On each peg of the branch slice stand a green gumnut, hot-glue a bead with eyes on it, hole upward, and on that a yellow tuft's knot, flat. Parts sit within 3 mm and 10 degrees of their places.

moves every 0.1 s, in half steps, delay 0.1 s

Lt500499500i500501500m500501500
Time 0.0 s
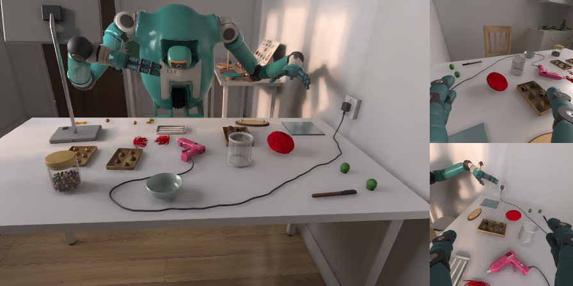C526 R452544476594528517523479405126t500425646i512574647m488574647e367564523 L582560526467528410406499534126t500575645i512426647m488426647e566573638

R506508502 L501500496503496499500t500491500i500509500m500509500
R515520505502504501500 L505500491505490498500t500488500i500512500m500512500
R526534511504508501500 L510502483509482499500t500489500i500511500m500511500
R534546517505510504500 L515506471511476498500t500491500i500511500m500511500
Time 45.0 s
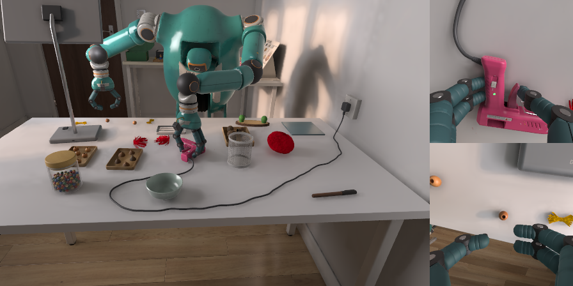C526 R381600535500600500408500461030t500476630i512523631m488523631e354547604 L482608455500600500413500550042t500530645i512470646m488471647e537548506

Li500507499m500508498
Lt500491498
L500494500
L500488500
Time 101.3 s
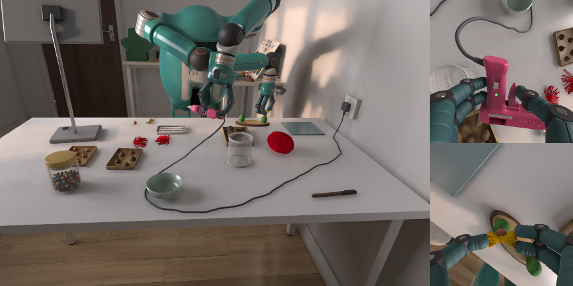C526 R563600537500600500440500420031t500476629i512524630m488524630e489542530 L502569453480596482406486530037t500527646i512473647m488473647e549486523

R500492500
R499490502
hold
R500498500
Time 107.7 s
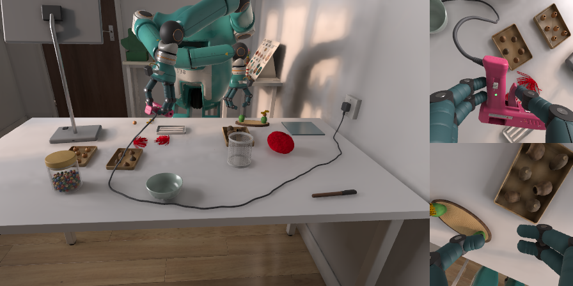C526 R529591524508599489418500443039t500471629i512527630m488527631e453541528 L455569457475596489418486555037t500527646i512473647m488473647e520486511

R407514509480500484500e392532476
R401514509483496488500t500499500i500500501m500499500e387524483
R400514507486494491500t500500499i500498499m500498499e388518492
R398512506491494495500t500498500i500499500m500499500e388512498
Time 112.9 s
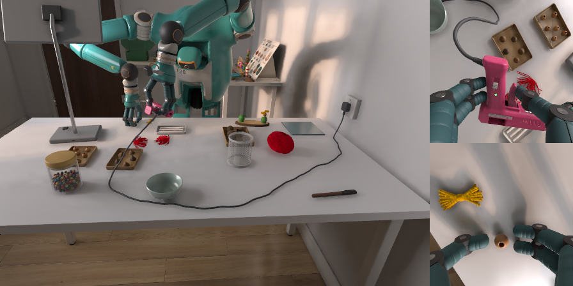C526 R415615527500600500481500402029t500476630i512523631m488523631e350527551 L455569457476596489418486555037t500527646i512473647m488473647e520486511

hold
Rt500505500i500495500m500495500
hold
Rm500495500
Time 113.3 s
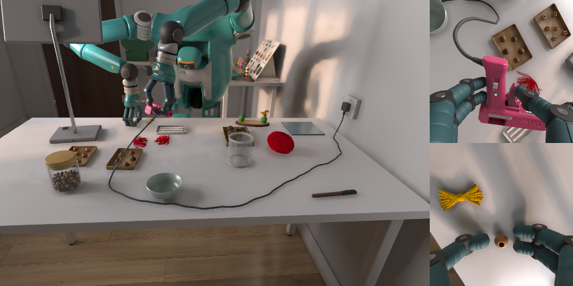C526 R415615527500600500481500402026t500478630i512521631m488521631e350527551 L455569457476596489418486555037t500527646i512473647m488473647e520486511

Rt500503500i500495500m500495500
Rt500502500i500495500m500495500
Rt500503500i500495500m500495500
Rt500503500i500495500m500495500
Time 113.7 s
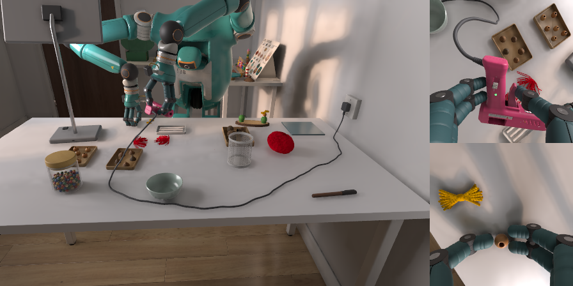C526 R415615527500600500481500402016t500482630i512515631m488515631e350527551 L455569457476596489418486555037t500527646i512473647m488473647e520486511

Rt500504500i500495500m500495500
Rt500504500i500495500m500495500
Rt500499500i500495500m500500499
Rt500500499i500499499m500499499
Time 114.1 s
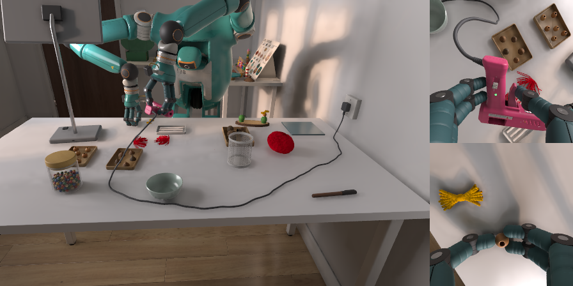C526 R415614527500600500481500402009t500484630i512510631m488511631e350527551 L455569457476596489418486555037t500527646i512473647m488473647e520486511

Rt500502498i500499498m500497498 Lt500491498
Rt500506497i500498498m500496498
Rt500504498i500498499m500497499
R500498500t500504498m500497499
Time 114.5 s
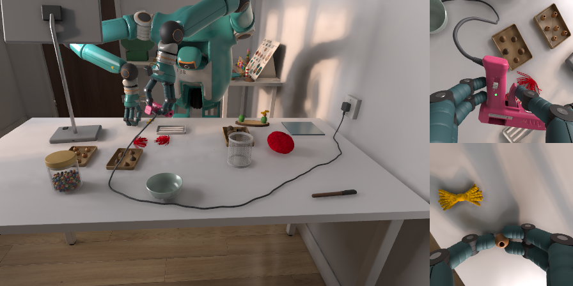C526 R415615527500600500481500402008t500485629i512510630m488511630e350527551 L455569457476596489418486555037t500527646i512473647m488473647e520486511

R500494500m500496499
R500486500 Lt500492498i500506499
R500478500i500497499m500496498 Lm500507498
R500470500
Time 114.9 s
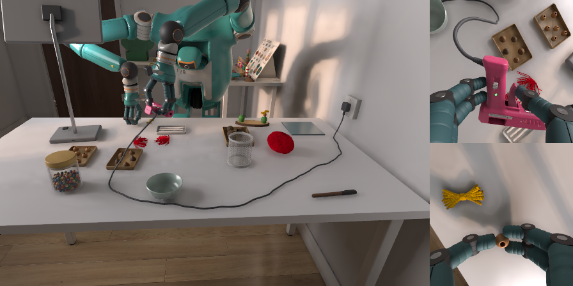C526 R415612527500600500481500402008t500485629i512510630m488511631e350526551 L455569457476596489418486555037t500527646i512473647m488473647e520486511

R502464501
R501464498m500496498
R500472500
R500480500
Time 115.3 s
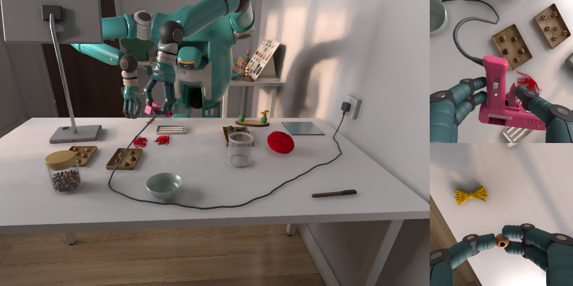C526 R415605527500600500481500402008t500485629i512509630m488511631e349522552 L455569457476596489418486555037t500527646i512473647m488473647e520486511

R500490500t500504499
Rt500504498i500497498
hold
Rm500495497
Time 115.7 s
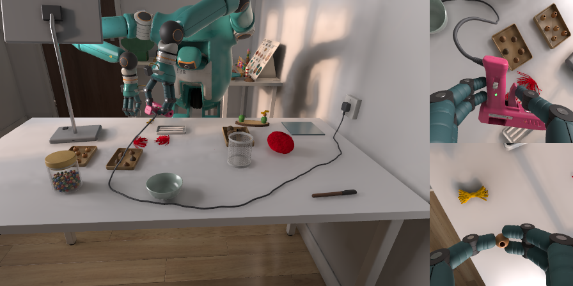C526 R415603527500600500481500402007t500485629i512509630m488511631e349520552 L455569457476596489418486555037t500527646i512473647m488473647e520486511

R500502500501500498500 Lt500488496i500509498m500510497
R501510498498502493500 Lt500481493i500514496m500516495
R502520494497506486500 Lt500476491i500519495m500520494
R501528490495510477500 Lt500476491i500518495
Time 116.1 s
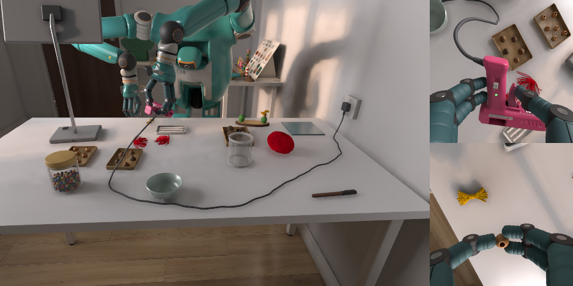C526 R415605526504600499480500402007t500485629i512509630m488511630e348520553 L455569457476596489418486555034t500526645i512474646m488474646e520486511

R503528484493512472500
R506518479492514469500
R509508474490514469500 Lt500480492
R511498468490514469500
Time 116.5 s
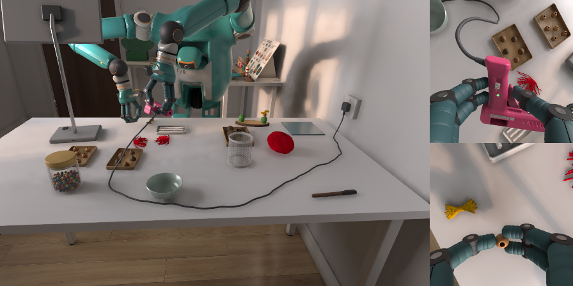C526 R417610521527596491469500405007t500485629i512509630m488511630e344522562 L455569457476596489418486555029t500522645i512476646m488476646e520486511

R512490466489514471500
R515480463487516470500
R516474461487516472500
R517466457487516472500
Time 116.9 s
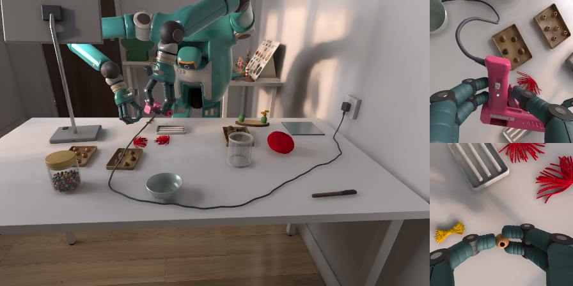C526 R421605513545587479458500409007t500485629i512509630m488511630e342521566 L455569457476596489418486555029t500522645i512476646m488476646e520486511

R520462456487516472500e498492506
R522454455486516474500
R524448456484518473500
R525440454483518475500
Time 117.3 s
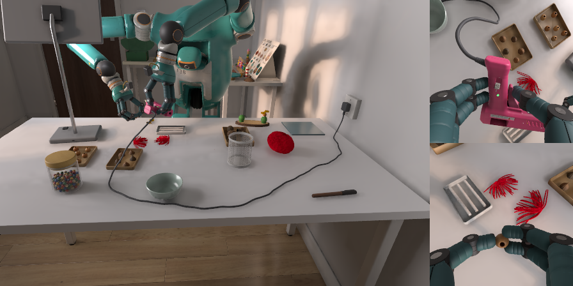C526 R426595503558573464447500415007t500485629i512509630m488511630e341519568 L455569457476596489418486555029t500522645i512476646m488476646e520486511

R527434454483518477500
R528426457485518478500
R529424461486516480500
R523436470488512485500
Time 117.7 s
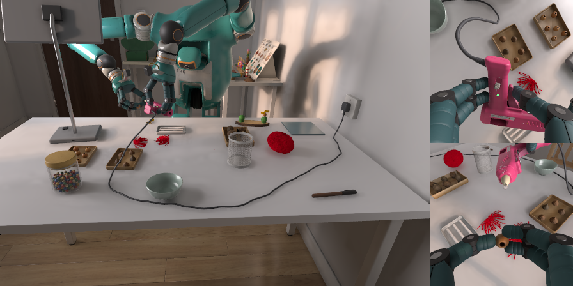C526 R431581494563560450438500422007t500485629i512509630m488511630e341521569 L455569457476596489418486555029t500522645i512476646m488476646e520486511

R516454480491510490500
R507476492
hold
hold
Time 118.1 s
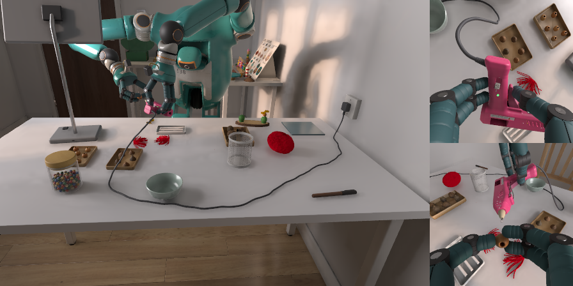C526 R434573490563553444433500425007t500485629i512509630m488511630e341524569 L455569457476596489418486555029t500522645i512476646m488476646e520486511

R501500498
R503500497
R506498494
R510496489
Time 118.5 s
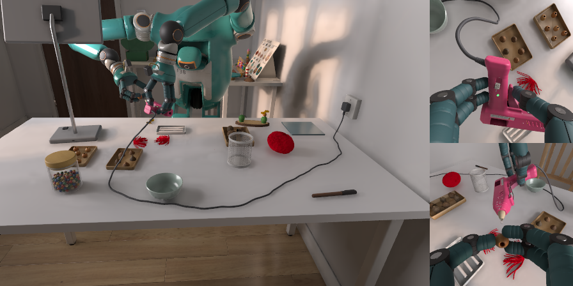C526 R435573490563553444433500425007t500485629i512509630m488511630e341524568 L455569457476596489418486555029t500522645i512476646m488476646e520486511

R514496486
R515500486
R515500486
R512502490
